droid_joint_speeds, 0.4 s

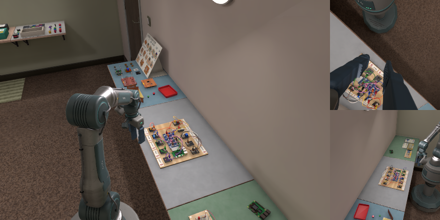R joints -34 6 116 0 58 29, 378 236 195, 0 0 -100, -10 100 0, 40. Torso joints 81. Base. Camera -148 -598 1063, 54 61 -58, 73 -68 -3

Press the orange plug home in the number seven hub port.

[0.00, -0.01, 0.01, -0.01, 0.00, -0.01, 0.56, 0.000, 0.000, 0.000, 0.000]
